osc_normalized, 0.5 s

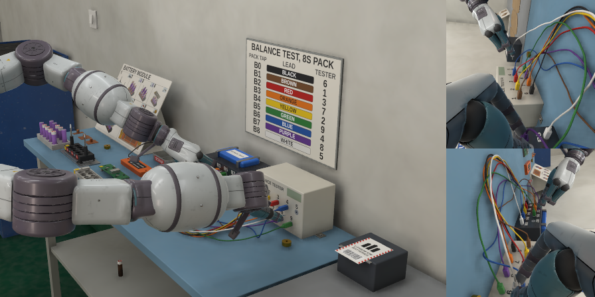R 890 -585 89, 79 0 -62, 7 99 8, 0, tips 21 45 153, 25 71 155, 8 56 78. L 903 -268 107, 79 -2 -61, -4 100 -9, 0, tips 20 -45 153, 24 -71 155, 9 -56 78. Base. Camera -26 -1702 763, 53 78 -32, 83 -56 0

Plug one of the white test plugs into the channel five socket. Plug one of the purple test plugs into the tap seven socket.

[0.173, 0.016, -0.028, -0.013, 0.003, 0.075, 1.00, -0.004, -0.034, 0.016, -0.005, 0.031, 0.017, 0.000, 0.000, 0.000, 0.119, -0.064, -0.123, -0.006, 0.001, -0.063, 1.00, -0.001, 0.047, 0.022, -0.008, -0.048, 0.023, 0.000, 0.000, 0.000, 0.000, 0.000, 0.000]
